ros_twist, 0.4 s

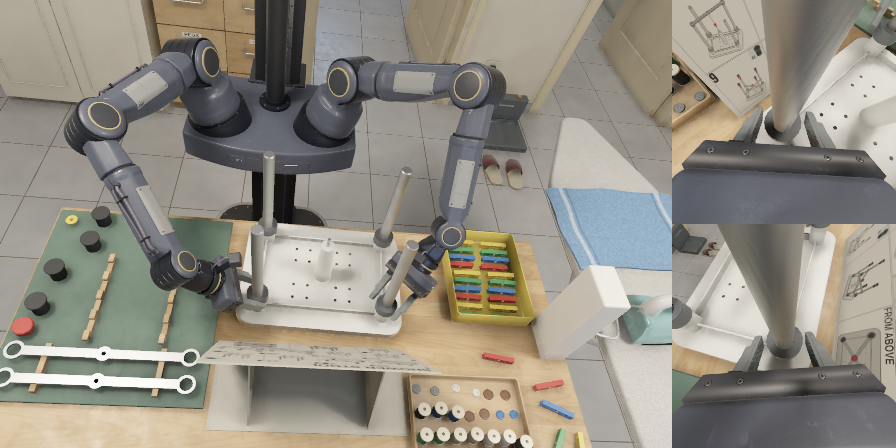R 546 3 79, -21 67 -71, 95 30 1, 60. L 556 303 80, 48 -52 -70, -74 -68 0, 60. Base. Camera 1086 65 1061, -61 10 -79, 0 99 13

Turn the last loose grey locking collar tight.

right_twist: {linear: {x: -0.001, y: 0.000, z: 0.001}, angular: {x: 0.00, y: 0.01, z: 0.59}}
right_gripper: {position: 0.047}
left_twist: {linear: {x: -0.006, y: 0.003, z: 0.000}, angular: {x: 0.01, y: 0.00, z: 0.59}}
left_gripper: {position: 0.047}
cmd_vel: {linear: {x: 0.000, y: 0.000}, angular: {z: 0.000}}
